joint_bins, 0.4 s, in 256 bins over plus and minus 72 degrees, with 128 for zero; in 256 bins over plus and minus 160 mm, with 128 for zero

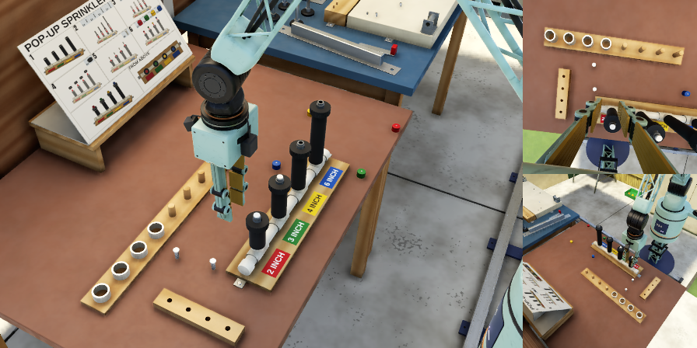R joints -7 37 113 -1 31 8, 724 84 175, -1 -1 -100, 0 -100 1, 41. Torso joints 165. Camera 251 834 1109, 34 -64 -69, -88 -47 0

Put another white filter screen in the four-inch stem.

122 139 125 128 121 134 60 128
